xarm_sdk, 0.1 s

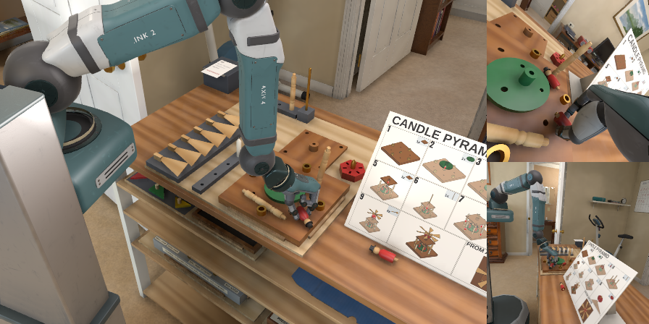R 355 -376 51, -5 -9 -99, 70 -72 4, 8, tips 15 31 125, 16 62 126, 7 45 62. Base. Camera -418 -545 843, 72 30 -63, 38 -92 -1
arm.set_servo_cartesian([355.5, -376.0, 51.1, 177.9, 5.6, 43.9])
arm.set_gripper_position(70)
arm.move_thumb(15.3, 30.8, 124.7)
arm.move_index(15.7, 62.5, 125.5)
arm.move_middle(6.5, 44.8, 62.5)
base.move(0.0, 0.0, 0.0)

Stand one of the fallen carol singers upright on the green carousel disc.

arm.set_servo_cartesian([355.1, -376.5, 49.0, 177.7, 0.5, 36.9])
arm.set_gripper_position(0)
arm.move_thumb(16.2, 41.1, 122.2)
arm.move_index(16.5, 52.4, 122.5)
arm.move_middle(6.5, 44.8, 62.4)
